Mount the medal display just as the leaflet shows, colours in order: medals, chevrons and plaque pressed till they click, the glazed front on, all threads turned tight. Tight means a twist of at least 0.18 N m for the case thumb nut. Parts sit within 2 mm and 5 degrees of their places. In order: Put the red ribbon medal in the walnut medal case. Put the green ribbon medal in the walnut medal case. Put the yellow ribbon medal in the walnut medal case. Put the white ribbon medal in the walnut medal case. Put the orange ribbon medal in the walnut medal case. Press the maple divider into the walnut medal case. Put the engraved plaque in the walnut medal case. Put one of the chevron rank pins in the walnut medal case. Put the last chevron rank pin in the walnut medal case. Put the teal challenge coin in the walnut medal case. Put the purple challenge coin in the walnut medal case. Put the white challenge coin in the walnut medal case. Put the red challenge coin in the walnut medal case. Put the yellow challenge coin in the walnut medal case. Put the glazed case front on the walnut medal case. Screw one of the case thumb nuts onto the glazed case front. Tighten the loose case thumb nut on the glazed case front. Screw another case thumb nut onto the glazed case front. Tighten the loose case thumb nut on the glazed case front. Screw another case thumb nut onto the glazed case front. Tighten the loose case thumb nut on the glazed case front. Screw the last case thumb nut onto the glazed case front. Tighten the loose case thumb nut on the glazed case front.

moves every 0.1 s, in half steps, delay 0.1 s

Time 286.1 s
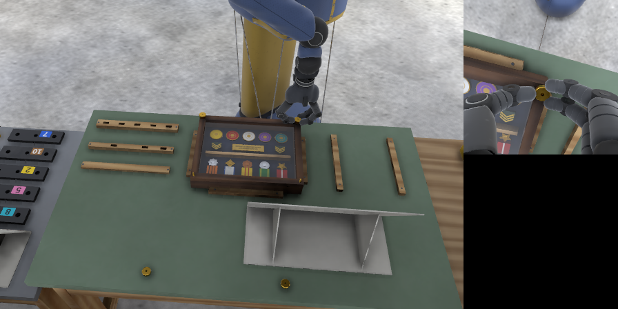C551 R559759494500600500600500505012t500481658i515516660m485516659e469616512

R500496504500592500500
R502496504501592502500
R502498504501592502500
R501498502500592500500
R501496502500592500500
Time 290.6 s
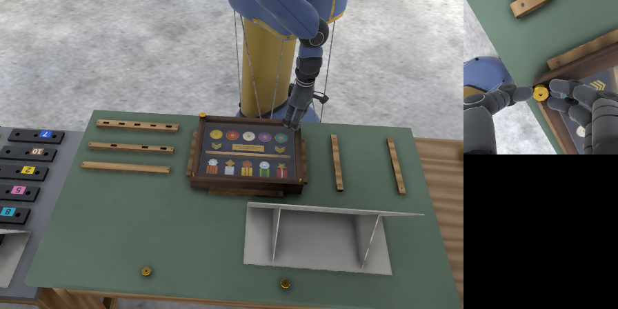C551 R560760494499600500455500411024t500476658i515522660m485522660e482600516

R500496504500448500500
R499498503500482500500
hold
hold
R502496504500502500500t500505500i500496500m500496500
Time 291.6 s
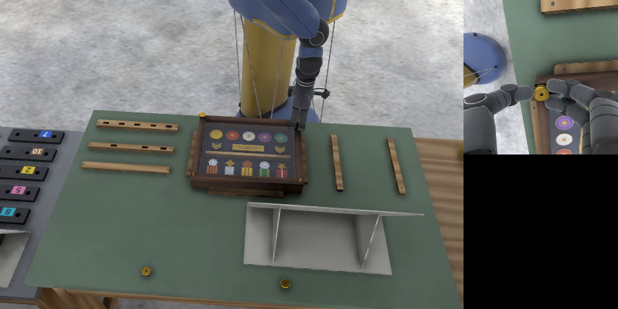C551 R560760494500600500475500403018t500478659i515519660m485518660e483599516

R501496502498590501500t500504498i500497499m500497499
R503498501498592501500t500505498i500497499
R502498499500592500500m500498499
R499496498500592500500
R499496498500594500500t500506498i500496499m500497499
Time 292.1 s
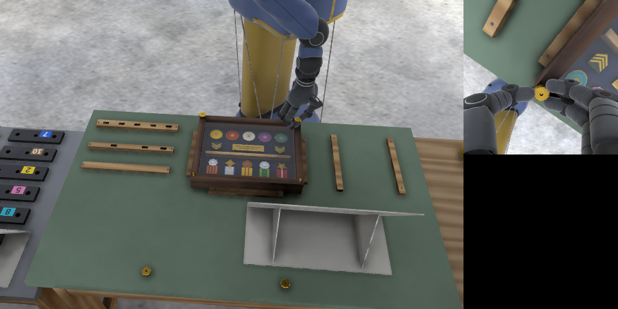C551 R560760494500600500411500455014t500479658i515517659m485516659e480603515

R499496498501594502500i500497499
R497496499501592502500t500507497i500497499m500497499
R498498501498592501500m500497499
R498498501498592501500
R496496500500592500500
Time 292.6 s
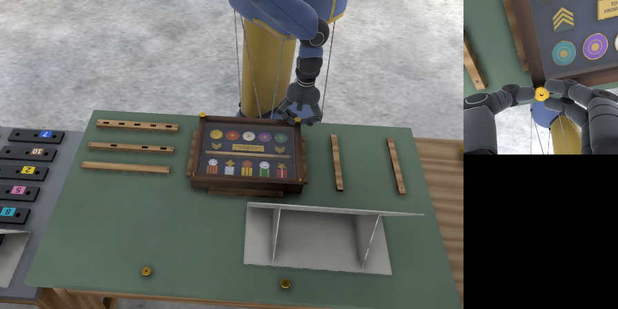C551 R560759494500600499409500541013t500480658i515515659m485515659e477606514

R496496500500594500500
R496498502501594502500
R496498502501592502500
R495498503500592500500
R496498505500592500500
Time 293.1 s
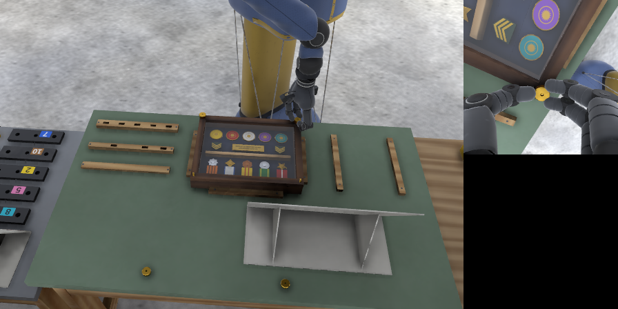C551 R560759494500600500475500597012t500481658i515515659m485516659e474610513

R496496505500592500500
R496498505501592502500
R496498506501594502500
R498496505498594501500
R498496505498592501500
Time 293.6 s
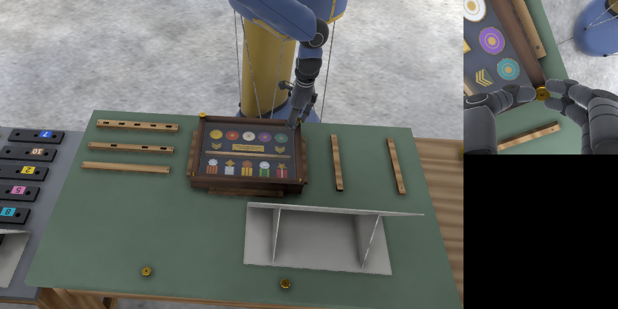C551 R559759494500600500560500580012t500481658i515516659m485516659e471613513

R498498505500592500500
R498498505500592500500t500504498m500495498
R500496504500592500500i500498499
R501496506501592502500
R500496504501592502500
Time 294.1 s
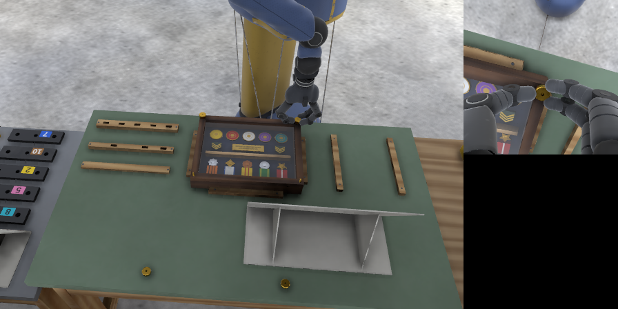C551 R559759494500600500600500505013t500481658i515516659m485516659e469616513

R502498504500592500500
R502498504498592501500
R502496504498592501500
R502496504500592500500
R501496502500592500500
